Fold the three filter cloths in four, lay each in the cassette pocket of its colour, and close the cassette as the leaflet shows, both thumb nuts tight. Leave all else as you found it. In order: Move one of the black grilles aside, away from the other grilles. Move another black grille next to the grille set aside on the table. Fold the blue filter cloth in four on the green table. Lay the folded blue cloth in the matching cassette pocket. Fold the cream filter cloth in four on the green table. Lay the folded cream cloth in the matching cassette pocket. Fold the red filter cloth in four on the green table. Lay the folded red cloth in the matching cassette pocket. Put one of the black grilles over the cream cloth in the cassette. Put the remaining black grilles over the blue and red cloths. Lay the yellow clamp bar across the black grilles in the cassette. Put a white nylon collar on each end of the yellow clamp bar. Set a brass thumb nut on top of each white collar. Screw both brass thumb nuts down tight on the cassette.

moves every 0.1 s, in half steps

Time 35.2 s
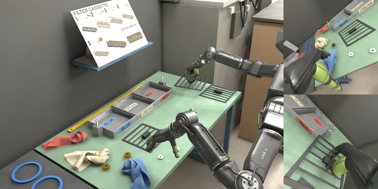C529 R575709678500600500411500545019t516531624i524564625m507565625r490542556l478542551e666679643 L516695485499600500585501448096t515512623i521394624m504394625r487393622l472396602e577679417

R515498575500528500500
R515500569502524500500
R511514543502514500500
R505530514
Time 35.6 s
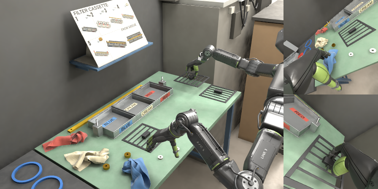C529 R577710692500600499420501559019t516531624i524564625m507565625r490542556l478542551e663677643 L516695485499600500585501448096t515512623i521394624m504394625r487393622l472396602e577679417

R502538500
R502534498
R502520498
hold
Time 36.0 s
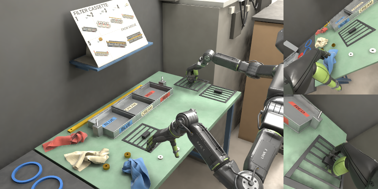C529 R578718692501600500420501560019t516531624i524564625m507565625r490542556l478542551e663680642 L516695485499600500585501448096t515512623i521394624m504394625r487393622l472396602e577679417

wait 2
R502498500
hold
R500502498
R500508498
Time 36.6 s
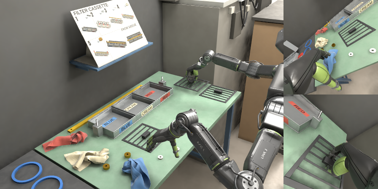C529 R577718692500600500420500560019t516531624i524564625m507565625r490542556l478542551e663680642 L516695485499600500585501448096t515512623i521394624m504394625r487393622l472396602e577679417

R500514500e502500500
R500516500
R500512500500502502500
R500508498
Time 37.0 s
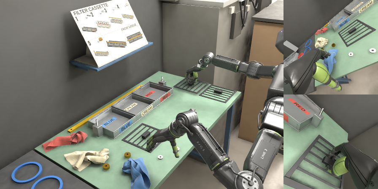C529 R577722692500600500420500560019t516531624i524564625m507565625r490542556l478542551e663681642 L516695485499600500585501448096t515512623i521394624m504394625r487393622l472396602e577679417

R502504500
R502502500
R502502500t500503499i500498500m500498499
Rt500499500i500499500m500499500
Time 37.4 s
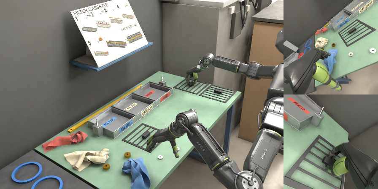C529 R577723692500600500420500560019t516531624i524565625m507565625r490542556l478542551e663682642 L516695485499600500585501448096t515512623i521394624m504394625r487393622l472396602e577679417

Rt500498500i500502500m500502500
Rt500496500i500505500m500505500
Rt500490500i500510500m500510500r500499502l500499501
Rt500490500r500497503l500499504
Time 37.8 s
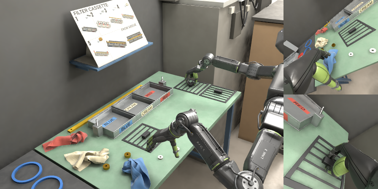C529 R577723692500600500420500560029t515526624i524570625m507570625r490542556l478541551e663682642 L516695485499600500585501448096t515512623i521394624m504394625r487393622l472396602e577679417

Rr500499506l500499503
Rr500499504l501499505
Rr500500503
Rr500500502l500500503
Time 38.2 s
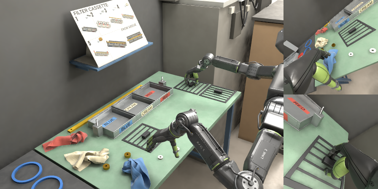C529 R577723692500600500420500560041t515519624i524575625m507575625r490540562l478540557e663682642 L516695485499600500585501448096t515512623i521394624m504394625r487393622l472396602e577679417

Rr500500502l500500502
Rr500500502
Rr500500502
Rr500500502l501500501
hold
R502486498t500498500i500502500m500502500l500499501
